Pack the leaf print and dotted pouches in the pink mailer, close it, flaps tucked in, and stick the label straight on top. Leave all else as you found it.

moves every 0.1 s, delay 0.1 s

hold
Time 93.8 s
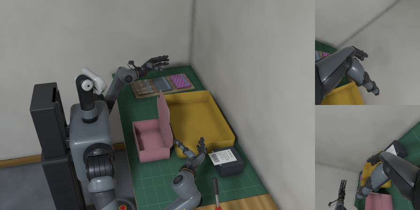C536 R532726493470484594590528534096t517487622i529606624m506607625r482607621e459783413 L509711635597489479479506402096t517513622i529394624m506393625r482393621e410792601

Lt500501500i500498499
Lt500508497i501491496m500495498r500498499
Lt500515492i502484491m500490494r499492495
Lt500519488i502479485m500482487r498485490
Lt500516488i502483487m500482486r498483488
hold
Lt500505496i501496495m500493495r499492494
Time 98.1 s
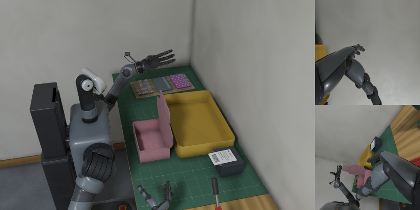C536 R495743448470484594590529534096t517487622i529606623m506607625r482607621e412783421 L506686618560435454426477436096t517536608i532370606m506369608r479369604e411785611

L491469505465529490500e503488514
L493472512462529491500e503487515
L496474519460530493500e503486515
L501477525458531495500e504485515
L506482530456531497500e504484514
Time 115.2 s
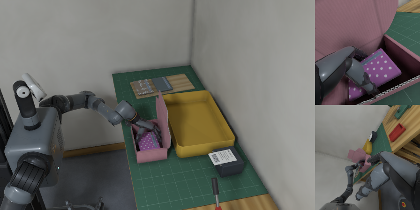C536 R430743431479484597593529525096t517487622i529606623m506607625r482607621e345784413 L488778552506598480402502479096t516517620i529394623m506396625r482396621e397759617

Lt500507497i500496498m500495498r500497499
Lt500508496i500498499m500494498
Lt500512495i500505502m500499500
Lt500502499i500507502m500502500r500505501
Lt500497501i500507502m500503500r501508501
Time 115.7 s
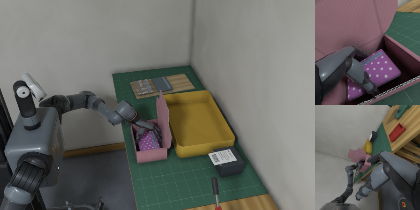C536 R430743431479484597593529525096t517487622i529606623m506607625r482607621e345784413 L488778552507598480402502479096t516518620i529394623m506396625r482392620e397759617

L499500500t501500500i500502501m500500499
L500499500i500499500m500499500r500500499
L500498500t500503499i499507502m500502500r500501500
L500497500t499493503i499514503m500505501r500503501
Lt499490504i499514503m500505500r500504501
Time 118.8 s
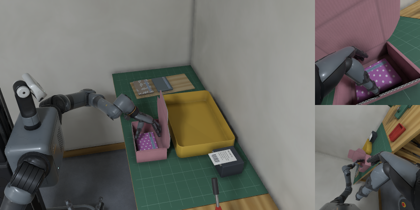C536 R430743431479484597593529525096t517487622i529606623m506607625r482607621e345784413 L486766553506598480402502479096t517512622i529395624m506394625r482395621e399755618

L486479531500500503500t500501500i500499500m500499500r500499500
L485488539501500504500t500502499i500498499r500498500
L485495544501500504500m500499500
L486497546500500504500r500500501
L487499547500500503500i500499499m500498499r500499499
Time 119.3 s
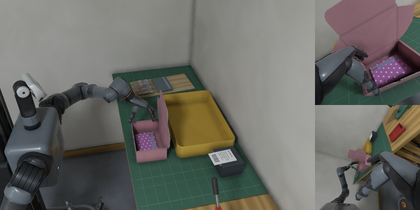C536 R430743431479484597593529525096t517487622i529606623m506607625r482607621e345784413 L478756571502598480402497479096t517514621i529394623m506393625r482392621e387749624

L488500548501500503500t500499501i500501501m500501500r500501500
L489500549501500503500t500501499i500498499m500498499r500499499
L490500549501500503500t501500500i500500501m500501500r500501500
L491502549502499503500t500503499i500498499m500498499r500498499
L493502549t500507498i500498499m500498499r500497499
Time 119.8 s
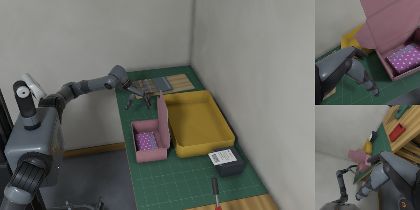C536 R430743431479484597593529525096t517487622i529606623m506607625r482607621e345784413 L472755597496598480403492479096t517514621i529393623m506392624r482392620e373750626

L495503549502500502500t500508496i500502500m500500499
L496504549503500502500t500498500i500500501m500500501r500501500
L498504549503499501500t500498500i500497499m500498499r500499499
L499504549503499500500m500497498r500498499
L501504549504499499500t500501499i500497498m500497498
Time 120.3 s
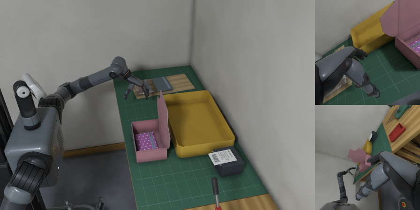C536 R430743431479484597593529525096t517487622i529606623m506607625r482607621e345784413 L469757624493598484403490478096t517517620i529392622m506390623r482391620e369750626

L502505549504499499500
L503505549504499499500t500502499r500499499
L504506549504499498500i500498499m500498499r500498499
L505505549505499498500
L506506548505499498500t500502499i500498499r500498499
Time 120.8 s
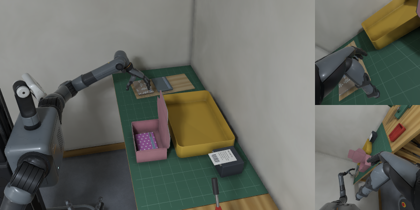C536 R430743431479484597593529525096t517487622i529606623m506607625r482607621e345784413 L470760651496599489403493476096t517519618i530388620m506387621r481387618e371748627

L508505548505499497500
L508505547505499497500
L507504543505499497500
L506504537504499497500
L505503528503499498500
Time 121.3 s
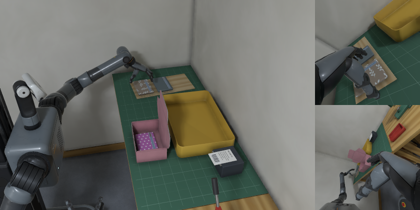C536 R430743431479484597593529525096t517487622i529606623m506607625r482607621e345784413 L474763677500600497403499474096t517520618i530386619m506386621r481386617e379744627

L504502519503499498500
L502501510
L501500503
hold
hold
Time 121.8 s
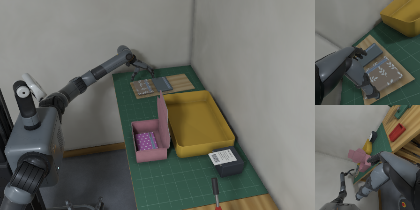C536 R430743431479484597593529525096t517487622i529606623m506607625r482607621e345784413 L475764686502600500404502473096t517520618i530386619m506386621r481386617e385742627

L502506501500499500500
L503514503500498500500
L502525503
L501533501500499500500
L500532500
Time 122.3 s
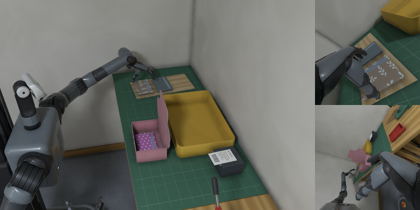C536 R430743431479484597593529525096t517487622i529606623m506607625r482607621e345784413 L476770687502600501404502471096t517520618i530386619m506386621r481386617e385744626

L500524500
L500517500
L499512500t500498502i500503502m500503502r500504502
L500507500t500498501i500502501m500501500
L501502500t500492503i500505502m500503501
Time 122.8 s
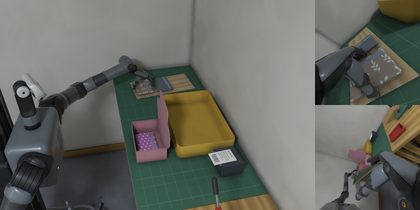C536 R430743431479484597593529525096t517487622i529606623m506607625r482607621e345784413 L476782687502600501404502471096t517520618i530387620m506387621r481386618e384749625

Lt500488503i500507502m500504501
L501500500t500487504i500507503m500505502
Lt500488503i500506502r500505502
Li500506502
L500502500t501490503i500508503m500503501
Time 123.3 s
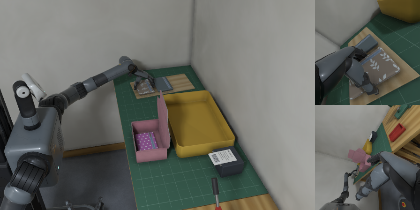C536 R430743431479484597593529525096t517487622i529606623m506607625r482607621e345784413 L476782687502600501404502471096t516512621i529392622m506391623r482391620e385749625

Lt501489503r500504501
Li500508503m500503501
Lt501488503i499509503r500503501
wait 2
L500500500
L500497500
L500489500
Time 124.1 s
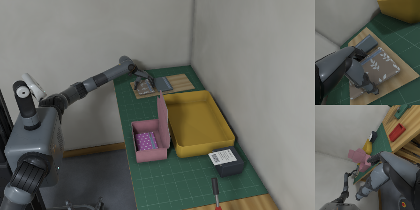C536 R430743431479484597593529525096t517487622i529606623m506607625r482607621e345784413 L476782687502600500404502471096t516512622i529392622m506393623r482393621e385749625

L500480500
L500474497e498488504
L501473493
L502475486500501500500
L503479480
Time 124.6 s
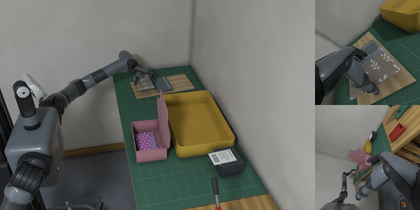C536 R430743431479484597593529525096t517487622i529606623m506607625r482607621e345784413 L477771685502600501404502471096t517512622i529392623m506393623r482393621e384745626

L503486477499501500500
L503492477
L502496482
L501498488
L501499494
